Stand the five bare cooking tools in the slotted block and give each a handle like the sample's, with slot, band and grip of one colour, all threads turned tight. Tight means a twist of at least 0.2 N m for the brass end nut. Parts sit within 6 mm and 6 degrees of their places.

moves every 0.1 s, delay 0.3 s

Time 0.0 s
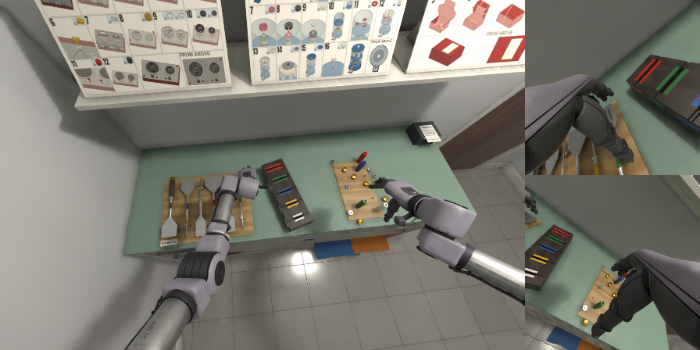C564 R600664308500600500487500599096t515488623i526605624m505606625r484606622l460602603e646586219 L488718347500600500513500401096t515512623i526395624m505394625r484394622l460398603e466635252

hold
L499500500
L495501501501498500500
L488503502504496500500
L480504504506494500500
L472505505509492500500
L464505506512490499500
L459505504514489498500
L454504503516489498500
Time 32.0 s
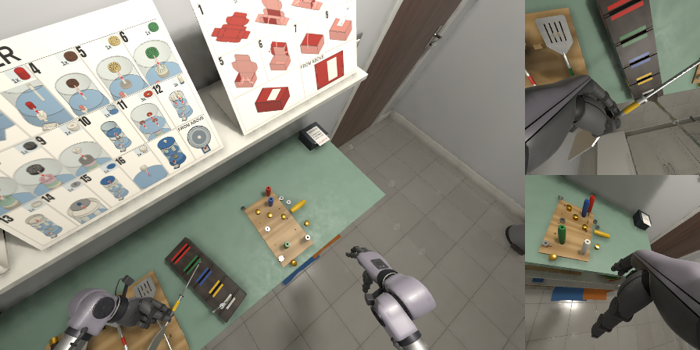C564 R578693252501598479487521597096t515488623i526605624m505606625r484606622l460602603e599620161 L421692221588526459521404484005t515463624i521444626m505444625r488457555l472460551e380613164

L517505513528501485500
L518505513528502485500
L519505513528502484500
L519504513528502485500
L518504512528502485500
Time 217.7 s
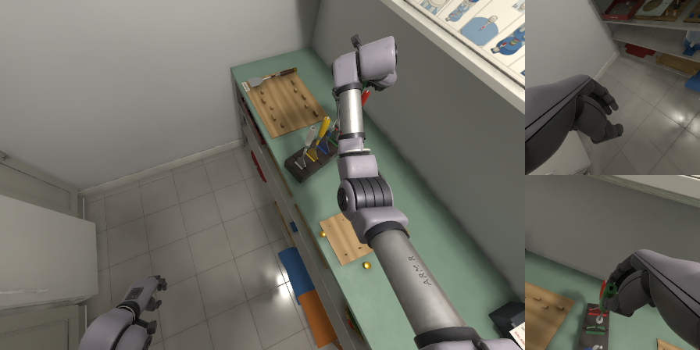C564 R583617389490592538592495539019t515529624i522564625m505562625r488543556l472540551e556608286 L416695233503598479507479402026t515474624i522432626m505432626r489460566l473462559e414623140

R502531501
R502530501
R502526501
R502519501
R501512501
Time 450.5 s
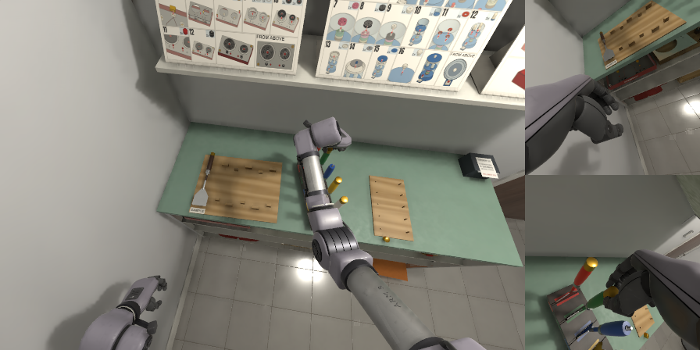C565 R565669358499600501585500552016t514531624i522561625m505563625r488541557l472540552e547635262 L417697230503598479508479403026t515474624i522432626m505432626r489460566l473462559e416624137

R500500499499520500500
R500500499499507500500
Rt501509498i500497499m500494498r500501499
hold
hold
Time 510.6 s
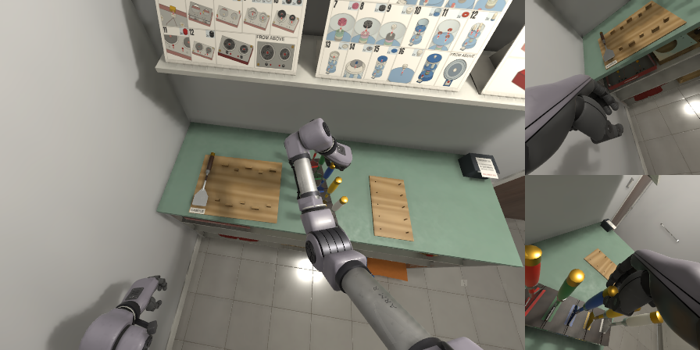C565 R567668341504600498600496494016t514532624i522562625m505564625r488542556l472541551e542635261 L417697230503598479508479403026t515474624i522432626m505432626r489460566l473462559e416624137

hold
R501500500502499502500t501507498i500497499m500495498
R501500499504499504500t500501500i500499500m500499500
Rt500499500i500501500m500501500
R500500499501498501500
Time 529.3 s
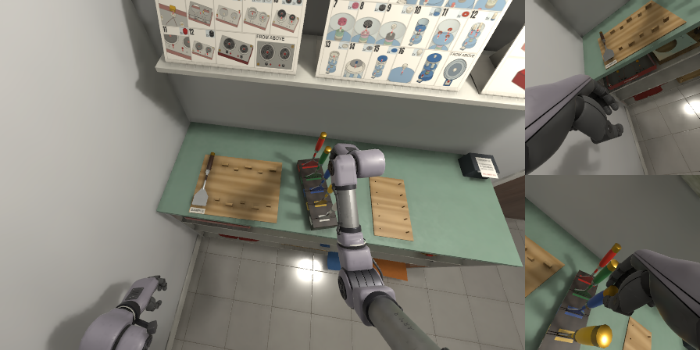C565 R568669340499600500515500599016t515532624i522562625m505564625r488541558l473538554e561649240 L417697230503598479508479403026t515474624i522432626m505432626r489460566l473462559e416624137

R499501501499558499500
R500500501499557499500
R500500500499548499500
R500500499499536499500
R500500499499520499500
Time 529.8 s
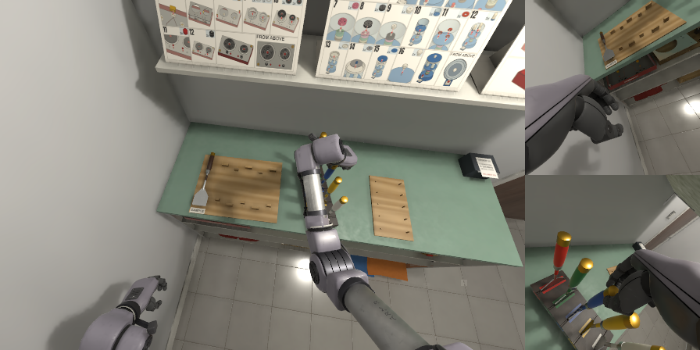C565 R568669340499600501593501537016t515532624i522562625m505564625r488542556l472539551e545642252 L417697230503598479508479403026t515474624i522432626m505432626r489460566l473462559e416624137

R500500500499508500500
Rt502511497i500496499l500501500
Rt501509497i500498499m500493497
Rt501507498m500494498
R500500501500499500500t500503500i500499500m500498500
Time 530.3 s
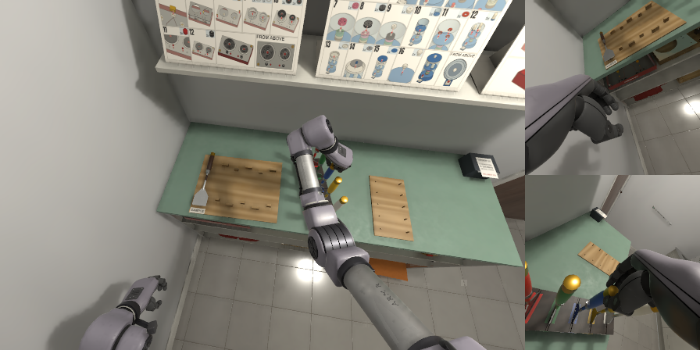C565 R568669340500600500599500483016t515532624i522562625m505564625r488542556l472539551e544633264 L417697230503598479508479403026t515474624i522432626m505432626r489460566l473462559e416624137

Rt500501500i500500501m500501500l500499500
R500500501500499500500t500500499i500501500
R500500500500497500500t500500499i500501500m500501500
R500500499500487500500t500499500i500502500m500501500
R500500499500474500500t500497500i500503500m500503500
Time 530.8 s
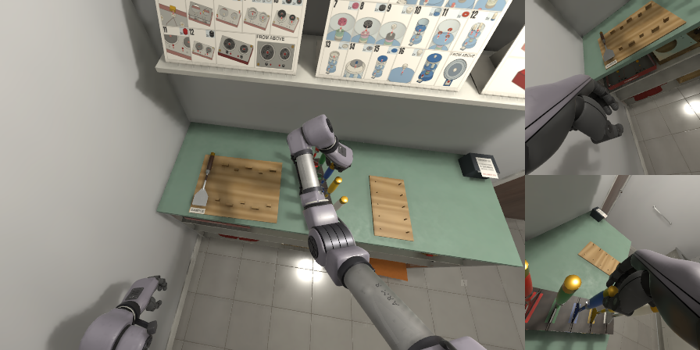C565 R568669340500600500599500483018t515531625i522563625m505564626r488542556l472540551e544633264 L417697230503598479508479403026t515474624i522432626m505432626r489460566l473462559e416624137

R499501499500459500500t500494500i501505500m500506499r500499503l500499502
R499501499500448500500t500493500m500504500r500499505l500499504
R500501498500443500500t500496500i500503500m500502500r500499505l500499505
R501500499500442500500i500502500r500499506l500499505
R500499500501443500500r500499505l500499504
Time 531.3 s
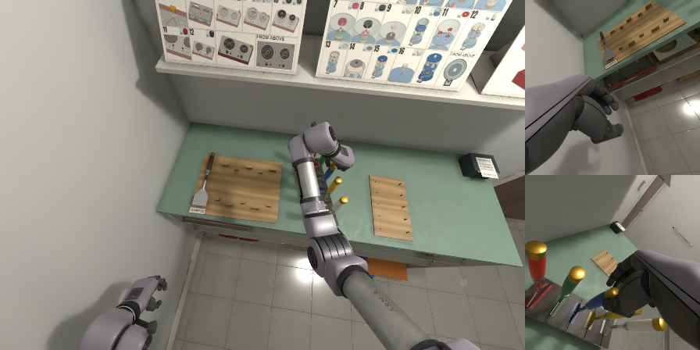C565 R568669340499600500598501519024t515527624i522566625m505568625r488542556l472539551e544639256 L417696230503598479508479403026t515474624i522432626m505432626r489460566l473462559e416624137

R500499500501442500500r500499504l500500503
R500500499501442501500l500500502
R501500499500442501500
R500499500500443501500
R500499500500443501500
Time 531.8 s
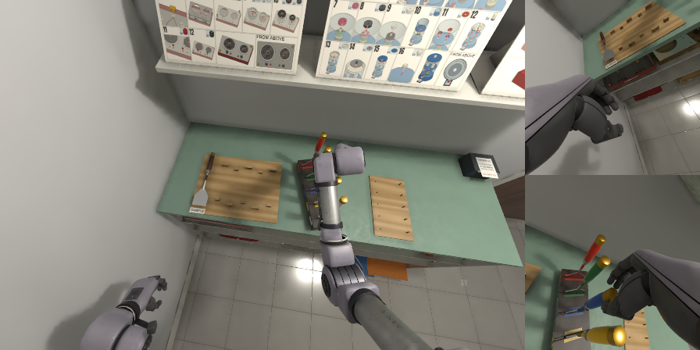C565 R568669340501600499533501594031t515523624i523570625m505570625r489540565l473538558e556649241 L417696230503598479508479403026t515474624i522432626m505432626r489460566l473462559e416624137

R501500499500442502500
R501500499499442502500
R501499500499441501500
R501498501499444501500t500501501m500498500
R501498500499453502500t500504501i500496501m500495500
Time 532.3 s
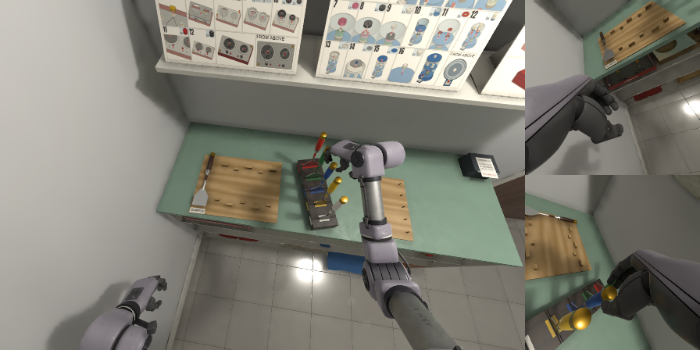C565 R568669339502600500435501576031t515523624i523570625m505570625r489540566l473538559e581644246 L417697230503598479508479403026t515474624i522432626m505432626r489460566l473462559e416624137

R500498500499464501500t500508500i499493500m500495500
R500499499499480500500t500506500m500495500
R500500499499493500500t500506500i500495500m500495500
R500500499t501502499i500499499m500499499
R500500500499502500500t501508498i500496499m500497499r500500499l500500499
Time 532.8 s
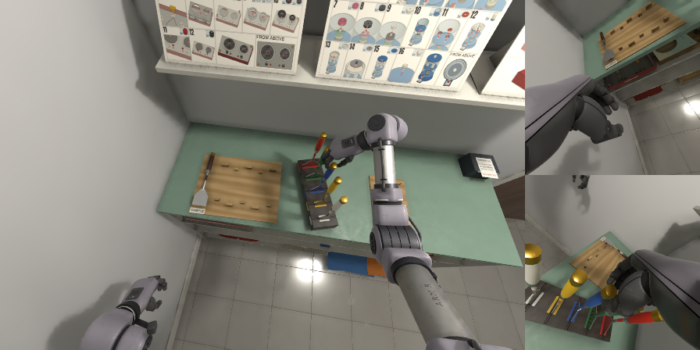C565 R568669339500600501400500496025t515527625i522567626m505566625r489540566l473538559e581631265 L417697230503598479508479403026t515474624i522432626m505432626r489460566l473462559e416624137

R500500501500513500500t502513496i499493498m500496498r500500497l500500497
R500500500500526500500t502515496i499492498m500495498
R500500499500541500500t502515495i499490497m500494497r500500497
R500500500500552500500m500494498r500500497l500500498
R499500500500557500500i499490497l500500498
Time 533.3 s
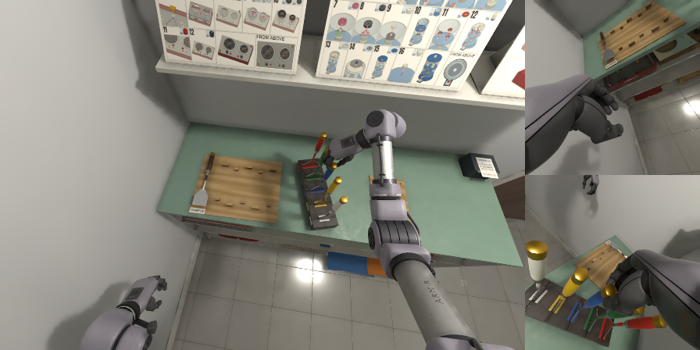C565 R568669340500600500400500497017t514531624i522564625m505562625r489540565l473538558e581631265 L417696230503598479508479403026t515474624i522432626m505432626r489460566l473462559e416624137

R498500500501559501500r500500497l500500498
R499500501501558500500r500501497l500500498
R499500500501559500500
R499500501501558499500r500501498l500501498
R500500500500559499500
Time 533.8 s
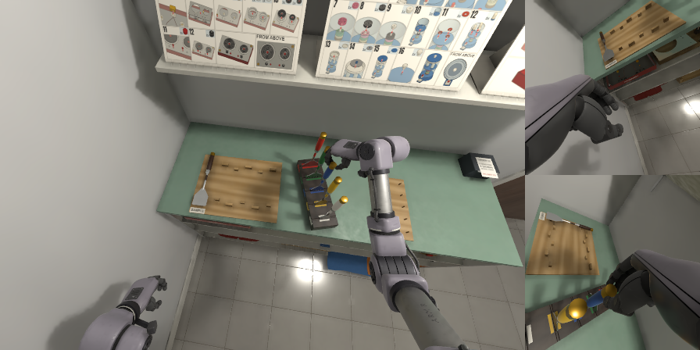C565 R568669340500600499435501576015t514532624i522564625m505561624r489540560l473538555e582644246 L417696230503598479508479403026t515474624i522432626m505432626r489460566l473462559e416624137

R500500501500557499500t503515496r500501498l500501498
R500500501500558499500
R499500501499557499500
R499500501499559499500r500501500l500501499
R500500501499558498500
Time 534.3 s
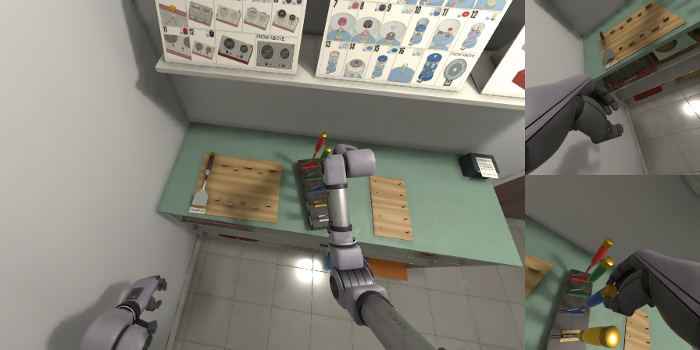C565 R568669340499600500535501594015t514532624i522564625m505561624r488542557l473539552e556649241 L417697230503598479508479403026t515474624i522432626m505432626r489460566l473462559e416624137

R500500500499556498500
R500500500499548499500
R500500499499536499500
R501500499499520499500
R500500500499508500500
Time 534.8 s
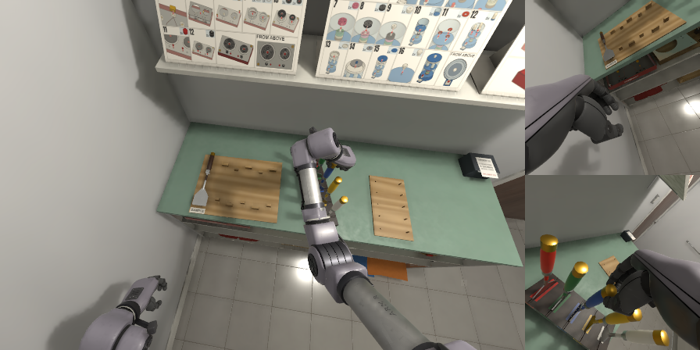C565 R568669340499600500599501517015t514532624i522564625m505561624r488543556l472540551e544639256 L417697230503598479508479403026t515474624i522432626m505432626r489460566l473462559e416624137

Rt503512496i499491498m500496498l500501500
Rt503510497i499493498m500497498
Rt502507498i500494499m500498499
R499500499500499500500t500503499i500498499m500499500l500499500
Rt499500500i500501500m500500501
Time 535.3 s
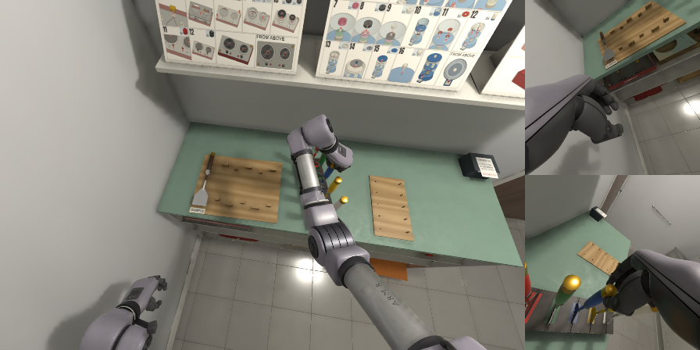C565 R568669340500600500598500483016t514531624i522564625m505561624r488543556l472540551e544633264 L417697230503598479508479403026t515474624i522432626m505432626r489460566l473462559e416624137

R499500499m500501500
R500500500500497500500t500499500i500501500
R500500500500487500500i500501500m500502500
R501500501500474500500t500498500i500503500m500503500
R500501500500459500500t500494500i501506500m500507500r500499503l500499503
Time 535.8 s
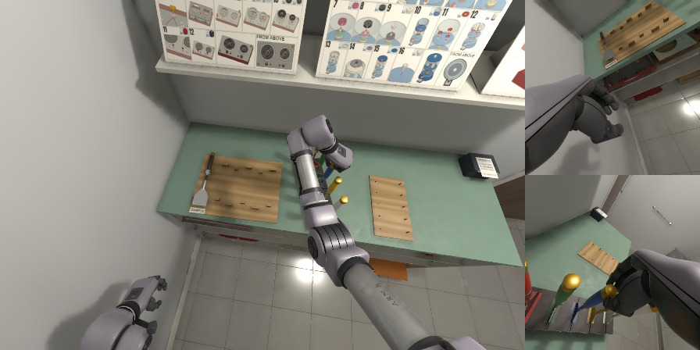C565 R568669340500600500599500484019t514529624i522565625m505561625r488543556l472540551e543633263 L417697230503598479508479403026t515474624i522432626m505432626r489460566l473462559e416624137

R500501500500448500500t501495500i500504500m500506500r500499505l500499504
R500500499500444500500r500499505l500499506
R500499499501443500500t501499500r500499505l500499505
R500500499501442500500r500499505l500499504
R500500499501442500500r500499504l500499503
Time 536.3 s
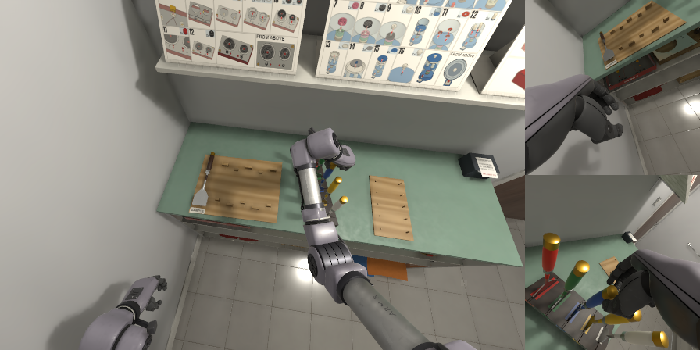C565 R568670340500600499592501539029t514525624i523570625m505568625r488542559l473539553e544642252 L417696230503598479508479403026t515474624i522432626m505432626r489460566l473462559e416624137

R501499500500441501500r500499503
R500499500500442501500l500500501
R500499500500443501500m500501501
R500500499500443501500
R501500499500442502500
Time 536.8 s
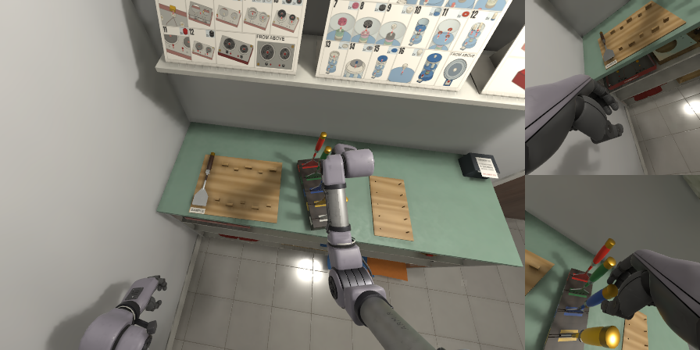C565 R568670340501600499512501599031t515523624i523570625m505569625r489540565l473537559e561649240 L417696230503598479508479403026t515474624i522432626m505432626r489460566l473462559e416624137

R501499500499441502500
R502499500499441501500
R501498500499444501500t500502500i500498500m500497500
R501499500499452502500t500505500i499495500m500494500
R500498500499464502500
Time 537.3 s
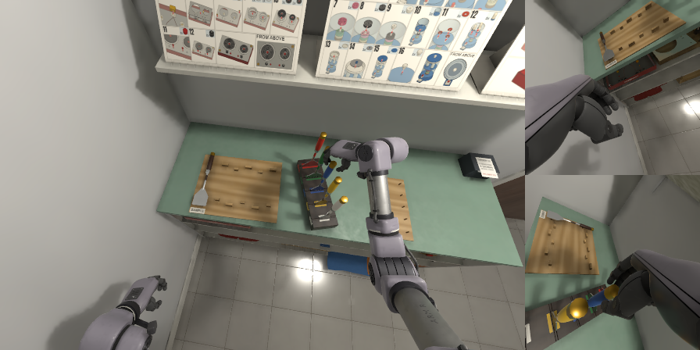C565 R568670339502600500420501560031t515523624i523570625m505570626r489540566l473537559e584641249 L417697230503598479508479403026t515474624i522432626m505432626r489460566l473462559e416624137

R500499499499480501500t500505500i499494500m500494500
Rt500504500i499494500m500495499
Rt500504500
R500500500499503499500t500503499i500498499
R500500500500513499500t501510497i500496498m500496498r500500498l500500498
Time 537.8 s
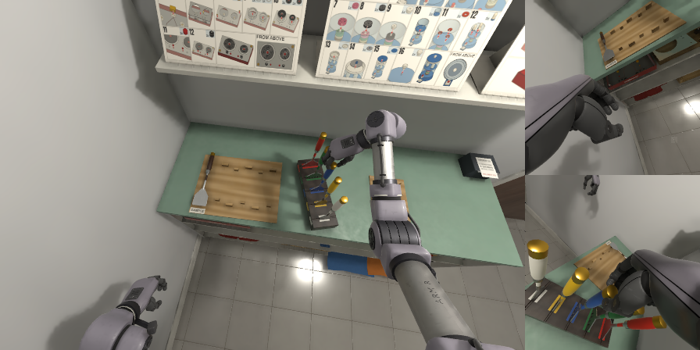C565 R568669339499600501401500490021t515528624i522565626m505564626r489540566l473537559e581630266 L417697230503598479508479403026t515474624i522432626m505432626r489460566l473462559e416624137

R499501500500526500500t502515495i500493497m500493497r500500497
R500501500500542500500t502516495l500500497
R500500500500552500500i499491498m500493498r500500497
R499500499501557500500r500500497l500500498
R499500500501557501500l500500498
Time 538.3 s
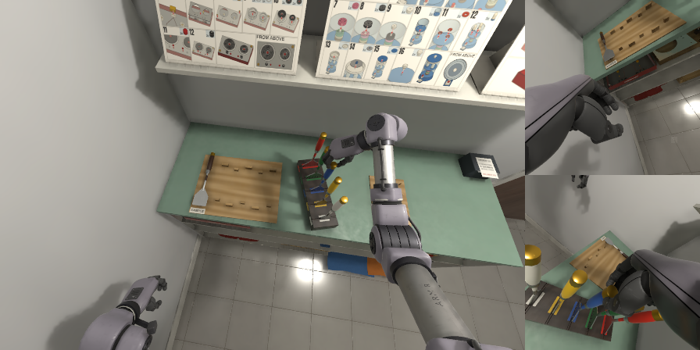C565 R568669339501600500400500508017t514530624i522563625m505562625r489540565l473537558e582633262 L417697230503598479508479403026t515474624i522432626m505432626r489460566l473462559e416624137

R499500501501558500500m500493497r500500497l500500498
R500500501501558500500
R499500500501559500500t503515496r500501497l500501498
R500500500500558499500
R500500501499558499500
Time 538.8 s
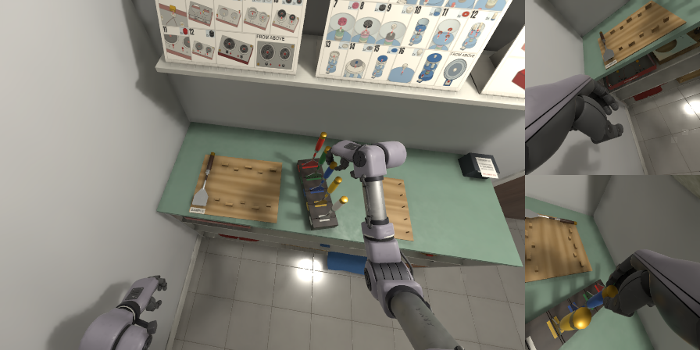C565 R568669340500600499453501588016t514530624i522563626m505561625r489540560l473537555e578646243 L417697230503598479508479403026t515474624i522432626m505432626r489460566l473462559e416624137

R500500501499558499500r500501498l500501498
R500500501499559498500
R499500500499559498500
R499500501500557499500
R500500501500557499500m500494498r500501500l500501499
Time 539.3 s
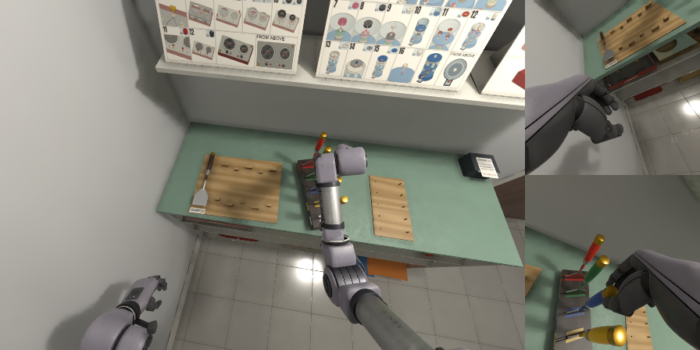C565 R568669340498600500553501585016t515530624i522563626m505561625r488541557l473539553e552648243 L417697230503598479508479403026t515474624i522432626m505432626r489460566l473462559e416624137

R500500500499548499500
R500500499499536499500
R501500499499521499500
hold
hold
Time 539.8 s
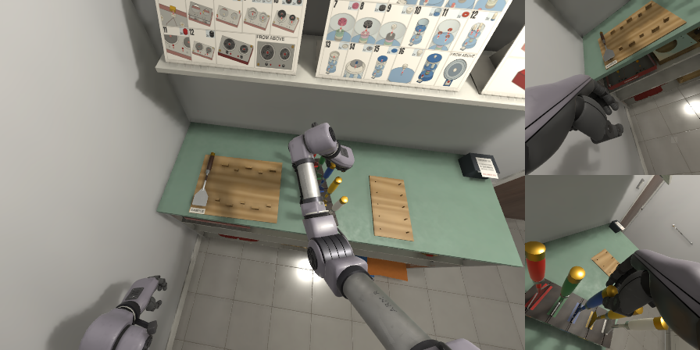C565 R568670340499600501600501501016t515530624i522563626m505561625r488543556l472540551e544637259 L417697230503598479508479403026t515474624i522432626m505432626r489460566l473462559e416624137

hold
R499500500t502511497i499493498m500495498
R499500500500499500500t501504499i500498499m500498499
Rt500499500i500501500m500501500
R500500500500497500500
R500500500500486500500t500499500i500501500m500501500
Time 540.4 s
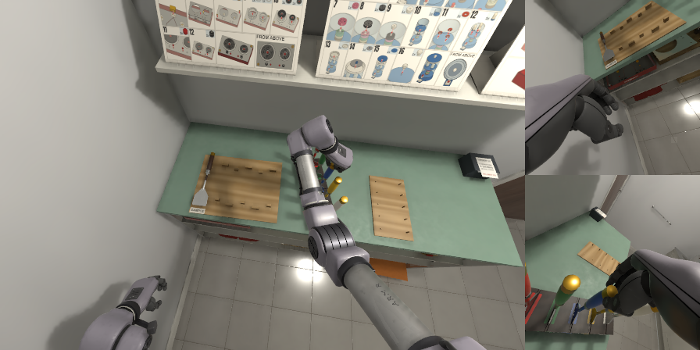C565 R568669340500600500599500483016t515530624i522563626m505561625r488543556l472540550e544633263 L417697230503598479508479403026t515474624i522432626m505432626r489460566l473462559e416624137

R500500500500472501500i500501500m500501500
R500501500499457501500t500497500i500503500m500503500
R500500500500446500500t500494500i501507500m500508500r500499503l500499503
R500500499501440499500t500494500i501505500r500498506l500499504
R500500499501441500500t500497500m500504500r500497507l500499504
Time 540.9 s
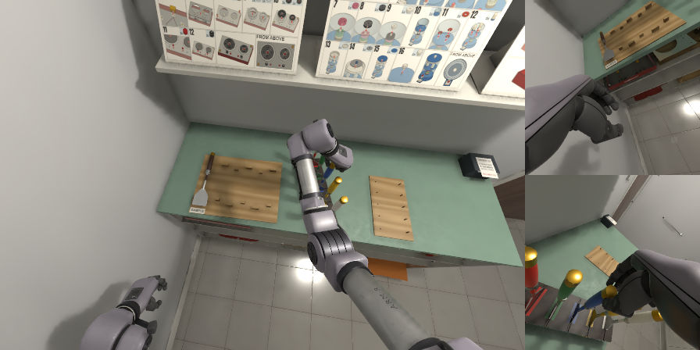C565 R568669340500600500600500504021t515528624i522565626m505563625r488543556l472540550e544637259 L417697230503598479508479403026t515474624i522432626m505432626r489460566l473462559e416624137

R500500499500440500500t500501500r500499506l500499505
R500499499501439500500r500500504l500499504
R500499500501440501500t500501500r500500503l500499504
R500500500500440501500
R501500500500439501500
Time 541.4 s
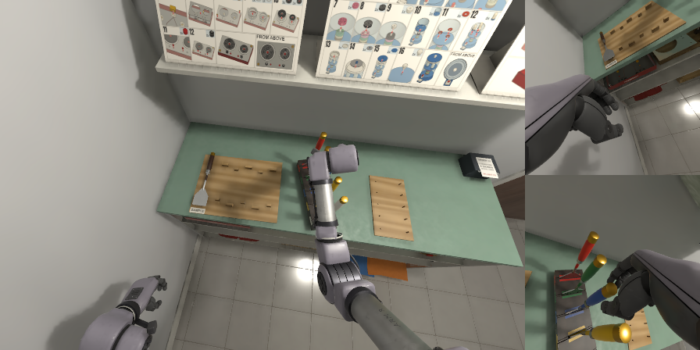C565 R568670340501600499547501588032t515523624i523570626m505570625r489540563l473539555e553648242 L417696230503598479508479403026t515474624i522432626m505432626r489460566l473462559e416624137

R501500499500441501500t500502500i500496500m500498500l500500501
R501499499500451502500t500505500i499493500m500495500
R500498500499463502500m500495500
R501499500499480502500t500505500i499493500m500495500
R501499500499492501500t500504500m500495500
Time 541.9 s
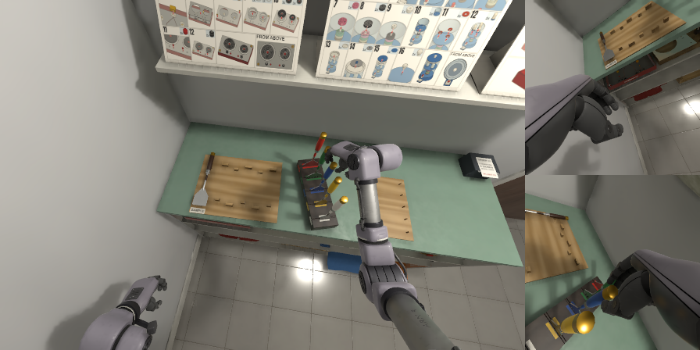C565 R568670339502600500443501582030t515524624i523570626m505569625r489540566l473538559e579645244 L417697230503598479508479403026t515474624i522432626m505432626r489460566l473462559e416624137

Rt500504500i500497499
R500500500500503500500t500504499i500496499m500498499
R500501500500514500500t501510497i500494498m500496498r500500498l500500498
R499501500500528500500t502516495i499492498m500494497r500500497
R499501500500543500500i499492497m500493497l500500497
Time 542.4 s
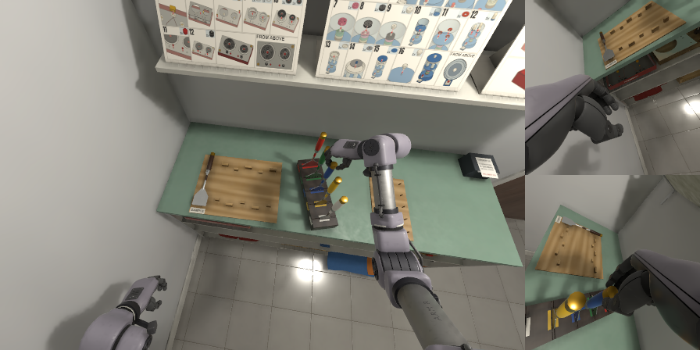C565 R568669339501600500418500557018t515529625i522562626m505563626r489540566l473538560e585641250 L417697230503598479508479403026t515474624i522432626m505432626r489460566l473462559e416624137

R500501501500554500500t502516495i499491497m500491496r500500497
R500500501500560500500r500500497l500500498
R499500500500562500500m500492497l500500498
R499501500500562499500r500500497l500500498
R500500500500562499500
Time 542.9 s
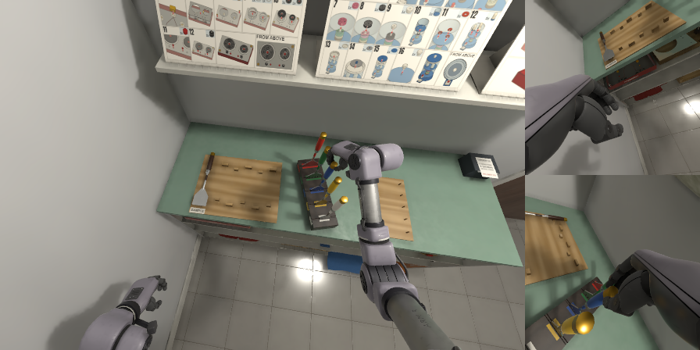C565 R568669340500600499463501593016t514531624i522560625m505563625r489540563l473538557e576647242 L417697230503598479508479403026t515474624i522432626m505432626r489460566l473462559e416624137

R500500501500561499500r500501497l500501498
R500501501499560498500
R499501501499561499500
R499500500499560499500t503516495r500501498l500501498
R500500500499552499500
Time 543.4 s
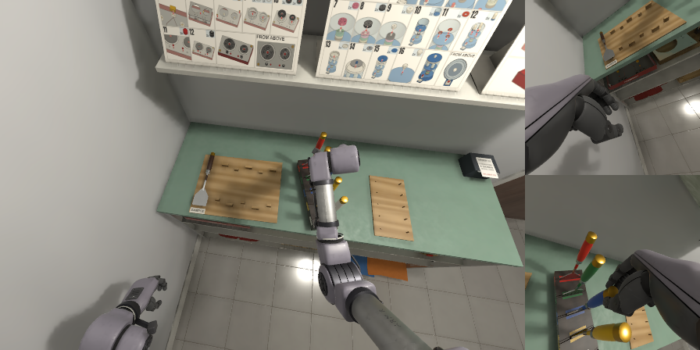C565 R568670340498600500566501575016t514531624i522560625m505563625r489540559l473538554e550647244 L417697230503598479508479403026t515474624i522432626m505432626r489460566l473462559e416624137

R501500500499537499500
R501500499499521499500
hold
R500500500500501500500
hold
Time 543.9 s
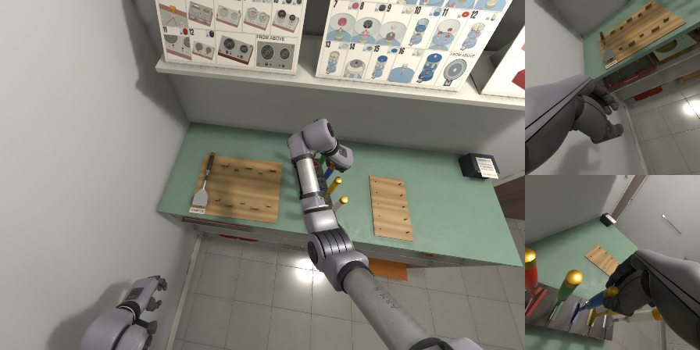C565 R568670340499600500599501490015t514531624i522560625m505563625r488542556l472539552e544634262 L417697230503598479508479403026t515474624i522432626m505432626r489460566l473462559e416624137

hold
Rt502512497i499494498m500494498r500501500l500501499
R500500501500499500500t501504499i500498499m500498499l500501500
Rt500499500i500501500m500501500r500499500l500499500
R500500500500498500500r500499500l500499501
R500499499500487500500i500501500m500501500
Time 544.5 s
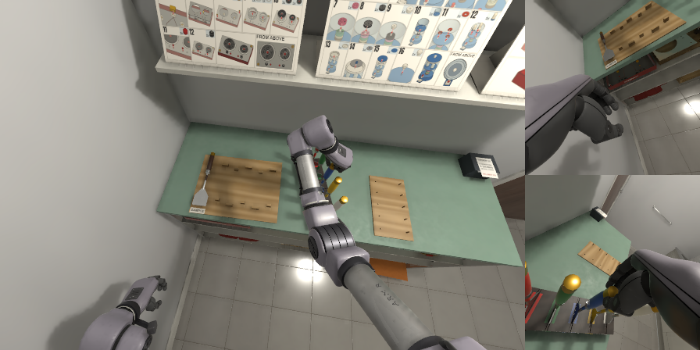C565 R568670340500600500599500483016t514530624i522560625m505563625r488542556l472540551e544633264 L417697230503598479508479403026t515474624i522432626m505432626r489460566l473462559e416624137

R499498499500473500500t500499500i500501500m500501500
R499499499500458500500t500497500i500503500m500503500
R499499499500448500500t500493500i501508500m500507500r500499503l500499502
R500500499500443500500t500493500r500499505l500499504
R500500499500442500500t501497500m500503500r500499508l500498505
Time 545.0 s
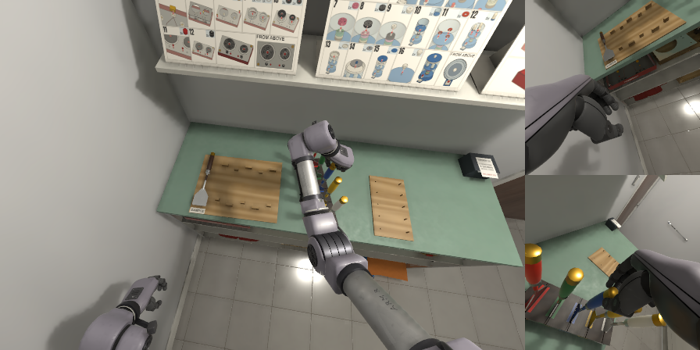C565 R568669340500600500599500511020t514528624i522562625m505565626r488541556l472539552e544637259 L417697230503598479508479403026t515474624i522432626m505432626r489460566l473462559e416624137

R501499500501442500500t501501500r500499506l500499505
R500499499501443500500r500500505
R500499499501452500500l500500502
R500500500501464501500l500500501
R500500500500480501500r500500501l500500501
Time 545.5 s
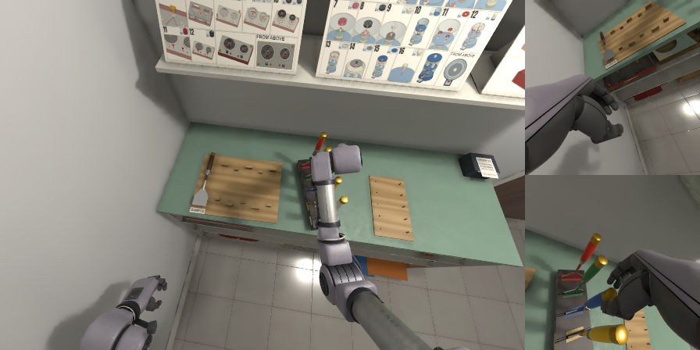C565 R568669340501600499541500591032t515523624i523570625m505570625r489540564l473537558e552648243 L417696230503598479508479403026t515474624i522432626m505432626r489460566l473462559e416624137

hold
hold
R500500500500500501500
hold
hold
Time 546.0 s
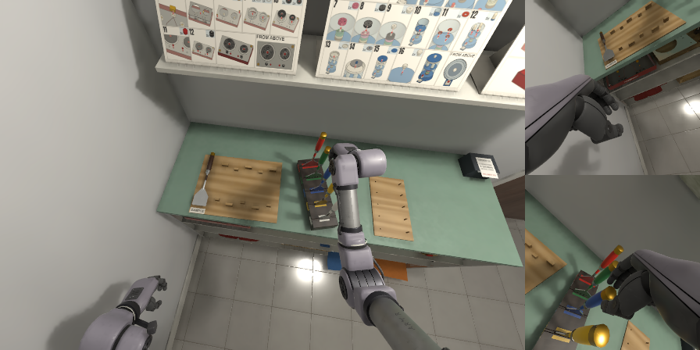C565 R568669340501600500498500600031t515524624i523570625m505570625r489540566l473537559e565649240 L417697230503598479508479403026t515474624i522432626m505432626r489460566l473462559e416624137

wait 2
R500501501t500503500i500496500m500496500
R499501501t500507500i499493500m500493500
R499500501500499500500t500510500i499490500m500490500
Rt500506500i500496500m500495500
Rt501512496i500494498m500495497r500500499l500500499
